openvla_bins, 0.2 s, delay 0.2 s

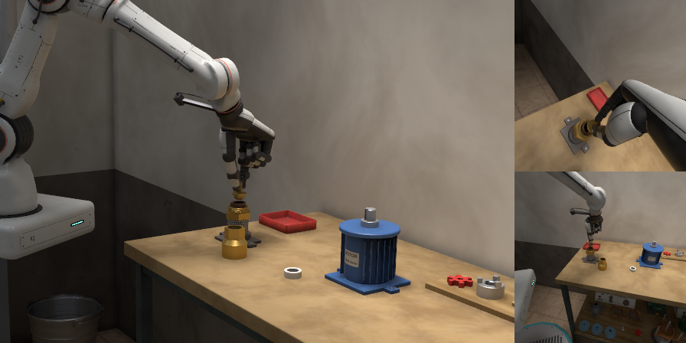R -42 24 2072, -1 98 19, 52 -16 84, 0, tips 21 52 176, 23 80 178, 9 62 92, -14 58 82, -31 59 74. Base. Camera 585, 2 -98 -20

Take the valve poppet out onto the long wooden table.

152 141 117 128 128 128 0 128 128 128 128 128 128 128 128 128 128 128 128 128 128 128 128 128 128
